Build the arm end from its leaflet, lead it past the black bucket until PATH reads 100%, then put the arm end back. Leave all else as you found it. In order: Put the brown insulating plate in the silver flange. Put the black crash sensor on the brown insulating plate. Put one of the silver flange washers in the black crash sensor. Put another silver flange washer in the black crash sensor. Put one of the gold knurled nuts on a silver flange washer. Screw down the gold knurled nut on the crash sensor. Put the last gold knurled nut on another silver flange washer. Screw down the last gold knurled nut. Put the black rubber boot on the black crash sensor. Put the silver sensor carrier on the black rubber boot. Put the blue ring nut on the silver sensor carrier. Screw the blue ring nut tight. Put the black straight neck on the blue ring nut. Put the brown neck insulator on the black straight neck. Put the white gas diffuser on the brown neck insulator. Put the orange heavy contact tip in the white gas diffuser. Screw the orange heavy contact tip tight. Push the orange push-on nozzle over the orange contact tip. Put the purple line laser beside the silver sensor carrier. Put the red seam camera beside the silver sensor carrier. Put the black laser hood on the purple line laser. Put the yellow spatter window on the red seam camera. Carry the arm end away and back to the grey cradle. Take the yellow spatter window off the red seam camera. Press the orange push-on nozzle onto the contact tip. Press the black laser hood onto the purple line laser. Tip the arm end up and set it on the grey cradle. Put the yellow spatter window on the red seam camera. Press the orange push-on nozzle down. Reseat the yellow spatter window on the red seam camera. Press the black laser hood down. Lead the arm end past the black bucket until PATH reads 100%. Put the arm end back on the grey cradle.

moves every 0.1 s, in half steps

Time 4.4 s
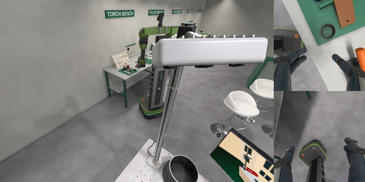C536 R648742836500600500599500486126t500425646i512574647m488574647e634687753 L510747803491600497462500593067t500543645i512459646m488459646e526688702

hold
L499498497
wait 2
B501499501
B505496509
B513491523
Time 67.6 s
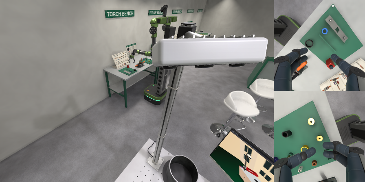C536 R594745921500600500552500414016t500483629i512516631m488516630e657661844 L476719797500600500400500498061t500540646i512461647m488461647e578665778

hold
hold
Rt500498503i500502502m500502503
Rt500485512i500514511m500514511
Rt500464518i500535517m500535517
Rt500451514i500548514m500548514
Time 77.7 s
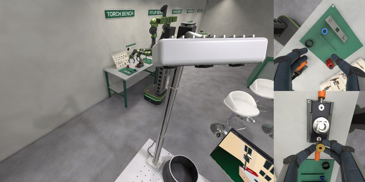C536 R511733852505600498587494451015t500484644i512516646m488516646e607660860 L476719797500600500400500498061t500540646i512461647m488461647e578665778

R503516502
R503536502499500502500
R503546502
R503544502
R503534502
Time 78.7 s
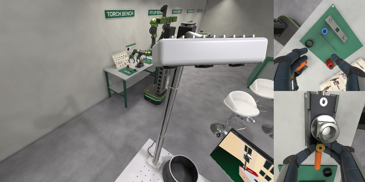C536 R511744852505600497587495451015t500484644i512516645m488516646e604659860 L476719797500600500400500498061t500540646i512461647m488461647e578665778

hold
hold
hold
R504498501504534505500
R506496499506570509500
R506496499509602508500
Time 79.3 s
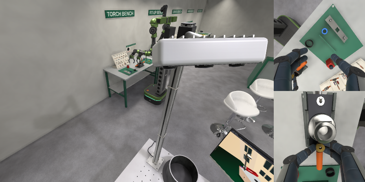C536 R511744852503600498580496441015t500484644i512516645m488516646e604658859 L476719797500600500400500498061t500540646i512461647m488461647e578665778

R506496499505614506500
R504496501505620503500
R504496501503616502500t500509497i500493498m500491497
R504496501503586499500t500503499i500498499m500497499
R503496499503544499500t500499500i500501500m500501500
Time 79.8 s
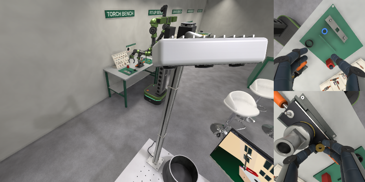C536 R511744852499600500520500402015t500483645i512515645m488516646e592652854 L476719797500600500400500498061t500540646i512461647m488461647e578665778

R502496501501482498500t500498500i500502500m500502500
R503496499500430500500t500497500i500503500m500503500
R508498496500392500500t500496500i500504500m500504500
R515498489500382500500t500487500i500513500m500513500
R521500483502408501500t500478500i500521501m500520501
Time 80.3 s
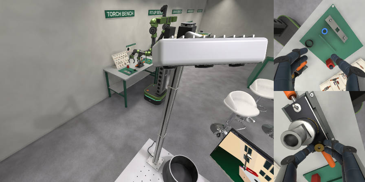C536 R512744852501600500554499416028t500477645i512521646m488522646e600656856 L476719797500600500400500498061t500540646i512461647m488461647e578665778

R526500477501444503500t500472500i500527501m500526501
R528500473t500476500i500525501m500525500
R530502474
R528500478
R529500483t500498500
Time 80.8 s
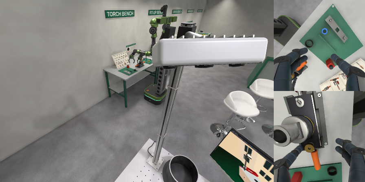C536 R517744847500600500573500432088t500446645i512552647m488551647e608660857 L476719797500600500400500498061t500540646i512461647m488461647e578665778

R531498490500500500500
R538500495
R539500496
R538500495t500504501
R534500490t500507501
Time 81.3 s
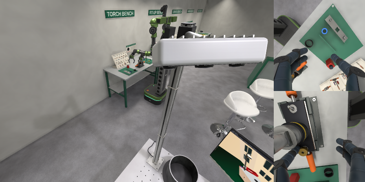C536 R522744846500600500573500432096t500439644i512553647m488552646e614662858 L476719797500600500400500498061t500540646i512461647m488461647e578665778

R529500483t500510501
R519500476t500511501
R511500471t500511501
R497498469t500508501
R486498471t500504501
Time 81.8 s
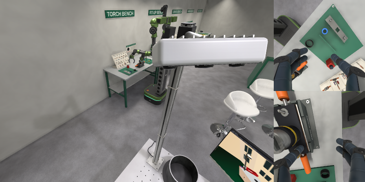C536 R526744843500600500573500431086t500450646i512553647m488553646e616662858 L476719797500600500400500498061t500540646i512461647m488461647e578665778

R477498474t500502501
R471500482t500499500
R469498493t500496500
R469498503t500493499
R474498513t500492499
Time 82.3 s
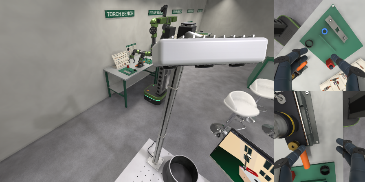C536 R521744839500600500573500432081t500454646i512553647m488553646e610660855 L476719797500600500400500498061t500540646i512461647m488461647e578665778

R481500521t500490499
R488500528t500487499
R497500532t500486499
R510500534t500486498 L503498502
R522502535t500489498
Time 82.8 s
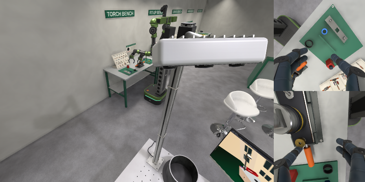C536 R517744842499600500574500433093t500443645i512553647m488553646e609660856 L476719797500600500400500498061t500540646i512461647m488461647e578665778

R531500526t500495499
R533500516t500500501
R533498506t500504501
R530500499t500507501
R527500492t500508501
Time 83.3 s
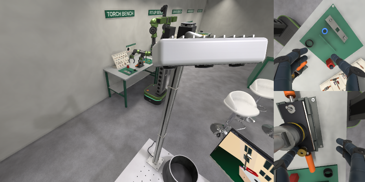C536 R523744846500600500573500432099t500436644i512553647m488553646e614662858 L476719797500600500400500498061t500540646i512461647m488461647e578665778

R524500487t500510501
R519500479t500512502
R512500472t500513502
R500498468t500512502
R487498466
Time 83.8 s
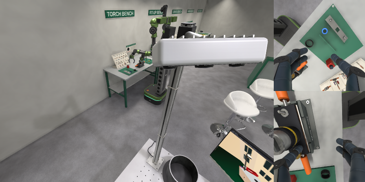C536 R526745843500600500572500431088t500448646i512553647m488553646e616662858 L476719797500600500400500498061t500540646i512461647m488461647e578665778

R474498470
R469500478t500501500
R467498492t500498500
R468498504t500495499
R474498513t500493499
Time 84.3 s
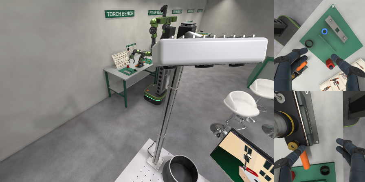C536 R521745839500600500573500432081t500454646i512553647m488553646e610660855 L476719797500600500400500498061t500540646i512461647m488461647e578665778

R481498521t500491499
R491498528t500488499
R500500532t500487499
R510500534t500487499
R520502534t500489498
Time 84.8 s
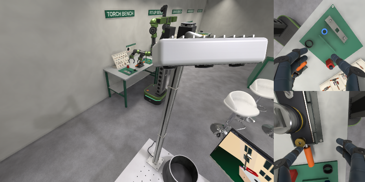C536 R517744842499600500574500433091t500444645i512553647m488553646e608660856 L476719797500600501400500498061t500540646i512461647m488461647e578665778

R522502525t500495499
R518500513
Rt500503501
Rt500505501
Rt500507501
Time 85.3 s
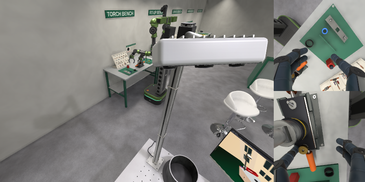C536 R520745845500600500573500432098t500438644i512553647m488553646e611661857 L476719797500600500400500498061t500540646i512461647m488461647e578665778

Rt500508501
Rt500510501
R513498502t500510502
R522498503t500511502
R530498502t500512502
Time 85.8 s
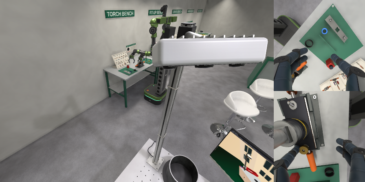C536 R520745846500600500573500432095t500440645i512553647m488553646e612661858 L476719797500600500400500498061t500540646i512461647m488461647e578665778

R534498497t500513502
R531500490t500514502
R527500482t500515501
R517500475
R508500471t500507500
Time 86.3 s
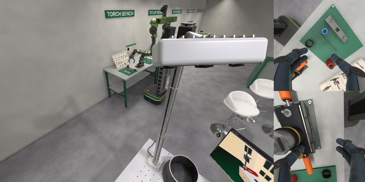C536 R525745844499600500573500431082t500453646i512553647m488553646e616662858 L476719797500600500400500498061t500540646i512461647m488461647e578665778

R499500473t500497500
R489498473t500492500
R480498476
R474498482t500493499
R467498492t500493499
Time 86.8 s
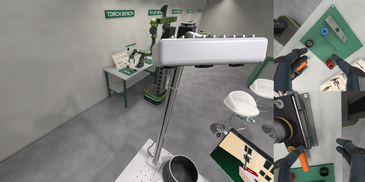C536 R523745839500600500573500431084t500451646i512553647m488553646e613661856 L476719797500600500400500498061t500540646i512461647m488461647e578665778

R466498503t500492499
R470498516t500490499
R478498524t500489499
R488500531t500487498
R500500532t500489498
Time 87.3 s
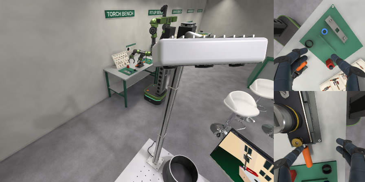C536 R518745840500600500574500432089t500447646i512553647m488553646e608660855 L476719797500600501400500498061t500540646i512461647m488461647e578665778

R512500532t500491498
R521500529
R527498521t500500501
R530498513t500504501
R531500507t500506502
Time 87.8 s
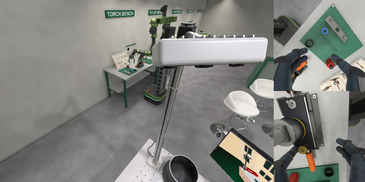C536 R520745845500600500573500432099t500436644i512553647m488553646e612661857 L476719797500600500400500498061t500540646i512461647m488461647e578665778

R529500501t500508501
R529500493t500510502
R526500487t500512502
R520500478t500513502
R513500470t500514502
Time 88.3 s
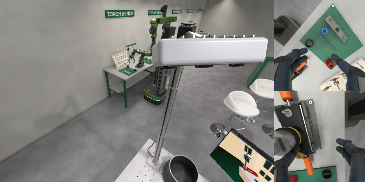C536 R525745845500600500572500431093t500443645i512553647m488553646e616662858 L476719798500600500400500498061t500540646i512461647m488461647e578665778

R498498467
R486498468t500506500
R477498474t500499500
R471498482t500495499
R470498494t500493499
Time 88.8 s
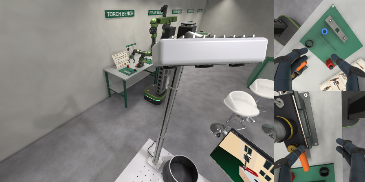C536 R523745839500600500573500432083t500453646i512553647m488553646e612661856 L476719797500600500400500498061t500540646i512461647m488461647e578665778

R471498504t500492499
R474498513t500490499
R480500522t500488499
R489500529t500487499
R499500533t500488498
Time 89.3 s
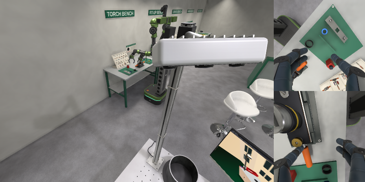C536 R518745840500600500574500432088t500447646i512553647m488553646e608660855 L476719797500600501400500498061t500540646i512461647m488461647e578665778

R512500532
R521500529t500496499
R528500522t500500501
R531500514t500503501
R533500506t500506501
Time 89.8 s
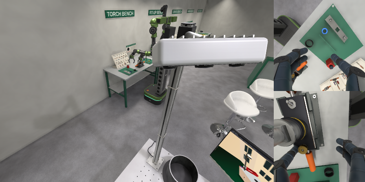C536 R520745845500600500573500432099t500437644i512553647m488553646e612661857 L476719797500600500400500498061t500540646i512461647m488461647e578665778

R530500499t500508501
R527500492t500510501
R525500485t500511502
R520498478t500513502
R514498473t500512502
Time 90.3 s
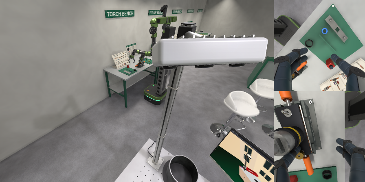C536 R525745845500600500572500431093t500442645i512553647m488553646e616662858 L476719798500600500400500498061t500540646i512461647m488461647e578665778

R505498475t500510501
hold
Rt500499500
Rt500496500
Rt500495499
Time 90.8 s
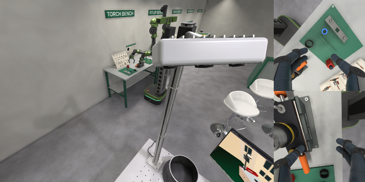C536 R525745841500600500573500432084t500451646i512553647m488553646e616662857 L476719797500600500400500498061t500540646i512461647m488461647e578665778

Rt500494499
R504498501t500494499
R509490497t500494499
R513482495t500503500i500497500m500495500
R501474503t500512500i500489500m500487500
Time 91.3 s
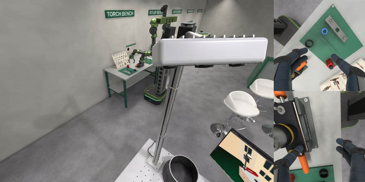C536 R526744841500600500573500432088t500447645i512552647m488552646e617662858 L476719797500600500400500498061t500540646i512461647m488461647e578665778

R481472516500496500500
R459478530500484500500t500512500i500489500m500488500
R444486539500466500500t500512500i500488500m500488500
R438492544500446500500t500512500i500488500m500488500
R438498544500430500500t500512500i500488500m500488500
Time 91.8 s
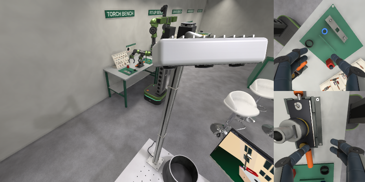C536 R520741846501600500582499442051t500467646i512535647m488533646e614662859 L476719797500600500400500498061t500540646i512461647m488461647e578665778

R445506540501424503500t500510500i500488500m500488500
R456514532501426503500t500505500i500494500m500495500
R474522521501446503500t500503500i500494499m500495500
R485522511501468503500t500504499
R495516507t500507498i500495499m500495499
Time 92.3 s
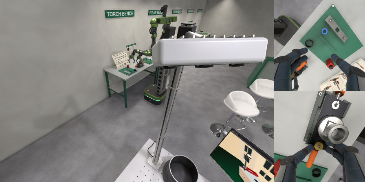C536 R511744852500600500598500480030t500477645i512524646m488523646e609661861 L476719797500600500400500498061t500540646i512461647m488461647e578665778

Rt500507498i500495499m500495499
Rt500505501i500494500m500494500
R503500499500506500500t500504501i500494500
R504500501500536500500t500510496i500491497m500492497
R504500501500572500500t500521488i500484493m500484492
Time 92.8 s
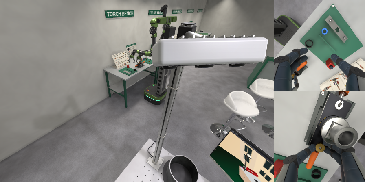C536 R511745852500600500598500479017t500483645i512516646m488517646e609660861 L476719797500600500400500498061t500540646i512461647m488461647e578665778

R504500501500604500500t500525486i500483492m500481491
R504498501500632500500t500527484i500483492m500481491
R506498502502650501500t500526486i500484493
R506496502502662501500
R506496502503650502500t500525486
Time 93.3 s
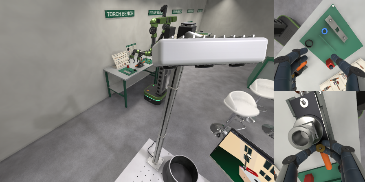C536 R511745852500600498552498415013t500485643i512514644m488515645e598656856 L476719797500600500400500498061t500540646i512461647m488461647e578665778

R504496501504606501500
hold
hold
hold
Rt500523488i500484494m500481492
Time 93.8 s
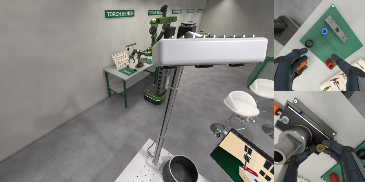C536 R511745852500600500509500400013t500485643i512515644m488516645e588650853 L476719797500600500400500498061t500540646i512461647m488461647e578665778

Rt500518492i500489496m500486495
Rt500510496i500494498m500492497
R503496499t500502499i500499499m500498499
Rt500499500i500501500m500501500
Rt500499500m500501500
R503498499500482500500
R503498499500438500500
R501498498500392500500t500501499
